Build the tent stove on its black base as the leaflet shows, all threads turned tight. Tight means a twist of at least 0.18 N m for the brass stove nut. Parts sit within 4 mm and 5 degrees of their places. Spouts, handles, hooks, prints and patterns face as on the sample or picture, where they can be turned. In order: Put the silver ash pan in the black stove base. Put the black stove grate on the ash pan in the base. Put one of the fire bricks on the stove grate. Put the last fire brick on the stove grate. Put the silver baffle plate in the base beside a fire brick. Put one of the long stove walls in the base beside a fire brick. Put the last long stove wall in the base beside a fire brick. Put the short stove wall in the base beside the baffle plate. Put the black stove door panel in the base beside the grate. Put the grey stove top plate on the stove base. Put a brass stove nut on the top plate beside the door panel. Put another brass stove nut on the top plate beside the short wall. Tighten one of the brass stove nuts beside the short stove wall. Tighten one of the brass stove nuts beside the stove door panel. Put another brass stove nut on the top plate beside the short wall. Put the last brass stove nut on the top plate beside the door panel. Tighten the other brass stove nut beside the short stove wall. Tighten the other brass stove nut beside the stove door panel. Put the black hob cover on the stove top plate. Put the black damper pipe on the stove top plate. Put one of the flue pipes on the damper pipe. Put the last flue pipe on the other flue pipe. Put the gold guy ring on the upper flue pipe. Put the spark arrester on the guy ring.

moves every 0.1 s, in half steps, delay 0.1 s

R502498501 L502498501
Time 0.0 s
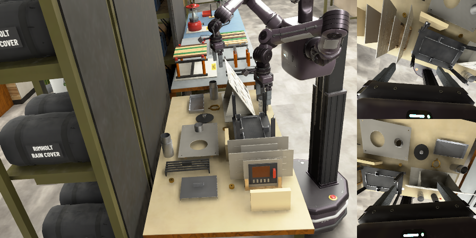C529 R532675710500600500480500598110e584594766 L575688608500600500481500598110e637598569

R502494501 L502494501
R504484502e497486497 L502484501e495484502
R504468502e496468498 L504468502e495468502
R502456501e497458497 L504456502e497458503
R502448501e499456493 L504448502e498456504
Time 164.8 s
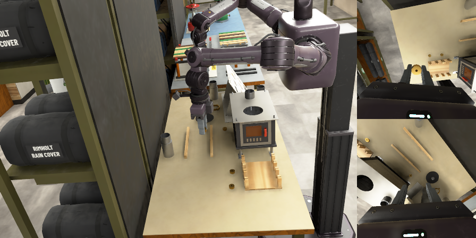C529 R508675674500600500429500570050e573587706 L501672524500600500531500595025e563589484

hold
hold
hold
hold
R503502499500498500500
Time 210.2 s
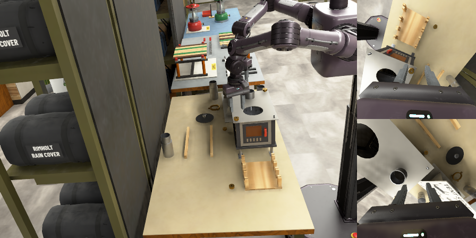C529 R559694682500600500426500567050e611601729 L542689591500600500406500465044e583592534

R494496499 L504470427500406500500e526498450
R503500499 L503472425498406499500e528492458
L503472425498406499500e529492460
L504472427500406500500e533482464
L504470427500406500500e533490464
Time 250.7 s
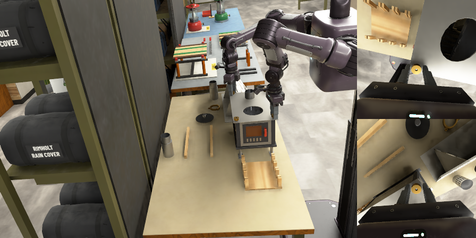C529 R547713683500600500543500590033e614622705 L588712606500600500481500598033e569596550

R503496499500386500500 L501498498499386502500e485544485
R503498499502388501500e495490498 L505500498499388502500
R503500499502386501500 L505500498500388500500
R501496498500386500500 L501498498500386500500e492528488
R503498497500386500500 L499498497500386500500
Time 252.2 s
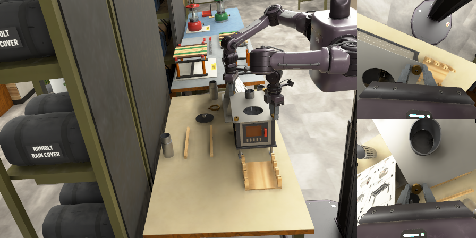C529 R547713683500600500470500404033e612615704 L588712606500600500533500406033e564616542

R502498496500388500500e490490493 L503498499500388500500e499502502
R503498499500386500500 L503498499499388502500e501502503
R503496499500386500500 L503500497499386502500e499502502
R502496496500386500500 L503500497500386500500e500498500
R502498496500386500500 L501498498500386500500e500500500
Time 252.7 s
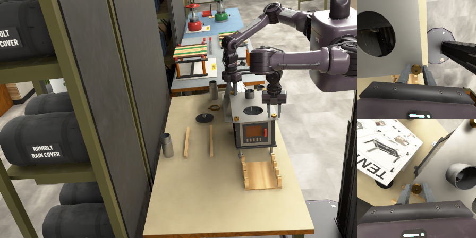C529 R547713683500600500571500430033e612612704 L588712606500600500599500486033e564616542

R503498499500388500500 L501498498500386500500
R503498499500396500467 L503500497500396500467e498524490
R503498499500434500500 L502500496500436500500
hold
hold
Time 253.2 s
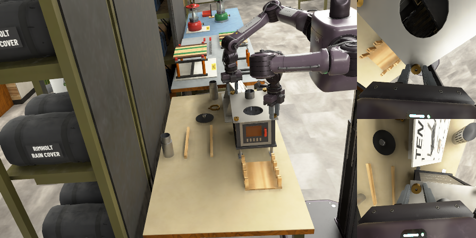C529 R547713683500600500599500513033e611610703 L588713606500600500572500569033e563619541

hold
hold
hold
hold
R503498497502546501500 L503498499500544500500
R503498497502590501500 L503498499500590500500
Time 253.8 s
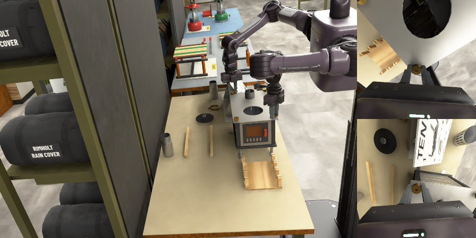C529 R547713683500600500599500517024e611610703 L587713606500600500570500572024e563619541

R503498497500604500500 L503498499502604501500e505468513
R503498497500606500500 L503498499502606501500
R503498497500606500500 L503498499500606500500
R502498496500606500500e496506498 L503498499500606500500e508464517
R502498496500606500500 L504498500500606500500
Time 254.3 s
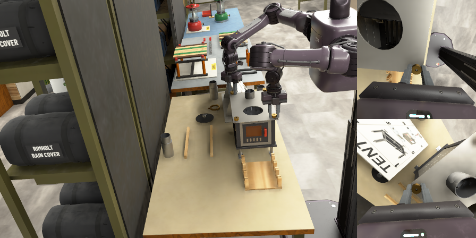C529 R547713683500600500570500429024e612613704 L587713605500600499599500485024e564611544

R502498496500606500500 L504498500500606500500
R502498496500606500500 L504498500501606498500e511466516
R503498497500606500500 L504498500501606498500
R503498499500606500500 L504498500501608498500
R503498499500606500500 L504498500500608500500
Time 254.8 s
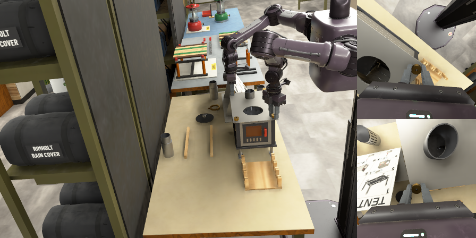C529 R547713683500600500476500403024e613615704 L587713606500600500539500408024e567601548

R503498499500608500500e496504498 L505498498500606500500e509484510
R503498499500608500500 L505498498500606500500e505492504
R501498498500606500500 L505498498500606500500e503496503
R503498499500606500500 L505498498500606500500e498502499
R503498499500606500500 L503498497500606500500e500500500
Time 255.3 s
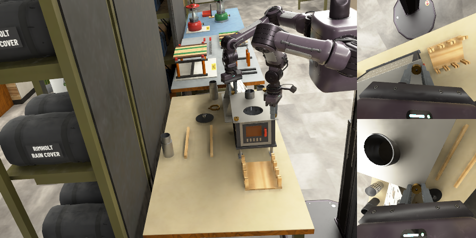C529 R547713683500600500405500470024e613617705 L587713606499600500441499419024e569597550

R503498499500606500500 L503498497500606500500e500502500
R503498499500606500500 L503498497500606500500e500500500
R503498497500608500500 L503498497500606500500e501500503
R502498496500610500500 L503498497500608500500e498504499
R502498496501604498500 L503498497500606500500e501500503
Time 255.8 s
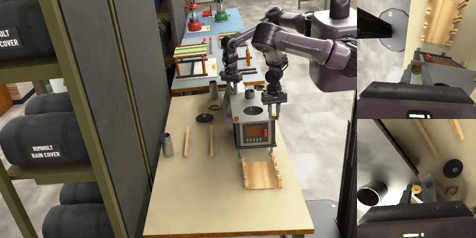C529 R547713684499600500425500566025e614619705 L587713606499600500400499507025e569596550

R503498497500590500500 L503498497500590500500e501500503
R503498497500572500500 L503498497500572500500e498506499
R503498497500562500500 L503498499500564500500
R503498497500562500500 L503498497498562499500e496508498
R503498497500564500500 L502498496500562500500
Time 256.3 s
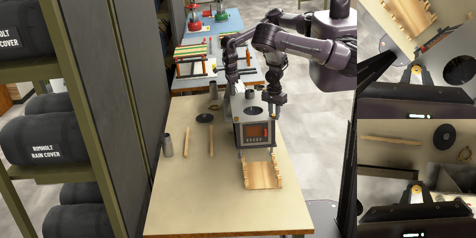C529 R547713683500600500493500600025e614621705 L588713606500600500436500576025e569596550

R501498498500564500500 L502498496500562500500
R501498498500562500500 L501498498500564500500
R501498498500556500500 L503498499500558500500
R503498497500536500500 L501498498500536500500
R503498497500514500500
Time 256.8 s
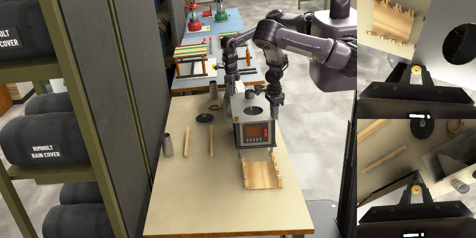C529 R547713683500600500544500590025e614622705 L588713606500600500483500598025e571594552

L501498498
hold
L501498498500506500500
L501498498500528500500
L501498498502548501500
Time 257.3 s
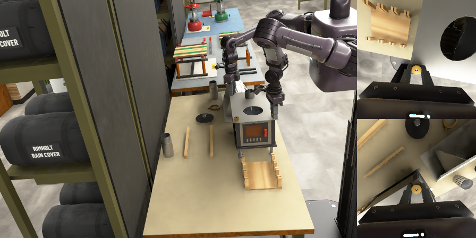C529 R547713683500600500553500585025e614622705 L588713606500600499496501600024e571593552

L503498499502536501500
L503498499500514500500
hold
hold
R501498498500502500519 L503498499500502500519
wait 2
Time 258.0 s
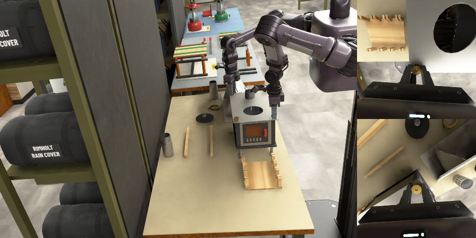C529 R547713683500600500553500585025e614622705 L587713606500600500516500599025e572591553

hold
hold
R503498497
hold
hold
hold
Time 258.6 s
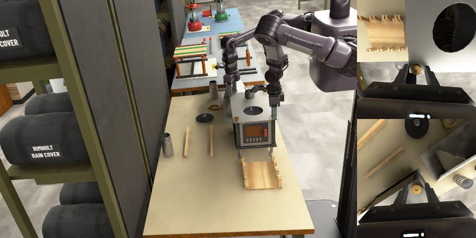C529 R547713683500600500554500584044e614622705 L588713606500600500517500599044e573591553

hold
R503472499 L502474496500498500500
R497450497500500500506e500482500 L499448493500494500500
R471452492500504500500e473476488 L488430473500476500500
R442468487500508500500e441472474 L473422448500456500500
R416490482500508500500e419472455 L453432422500446500500
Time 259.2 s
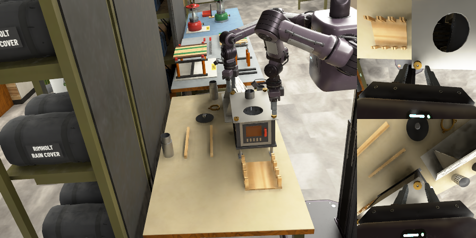C529 R545705683500600499555501584044e612619704 L586703604500600500508500600044e573585547

R407510483502508501500e411482443 L443448402500442500500
R427548487502510501500e423508446 L440460394500440500500
R458584492502510501500 L440468394500440500500
R484606497500510500500 L441472395497442501500
R496612500499510502500 L441472395497442501500
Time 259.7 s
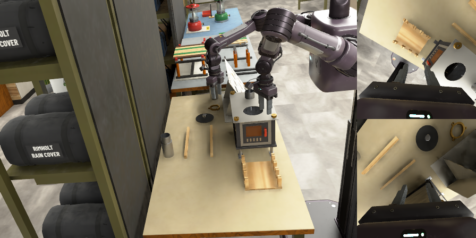C529 R524714679500600500562500579050e592618691 L570689578500600501454500589044e573577515

R502596501501510503500 L440472394500440500500
R503570497 L437472391500440500500
R504536495500502500500 L437474391500442500500e534528414
L439474392499442502500e532530427
L439472392497440501500
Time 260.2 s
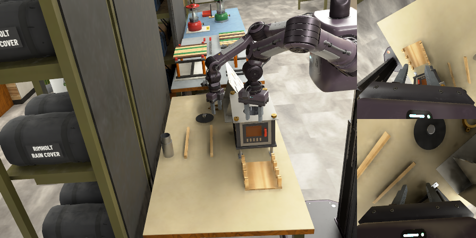C529 R523736680500600500567500574050e588630685 L553681548500600501413500549044e583580486

L438472394498442499500
L439474396498444499500
L443474402497446501500
L452478420499454502500
L467484442499468502500
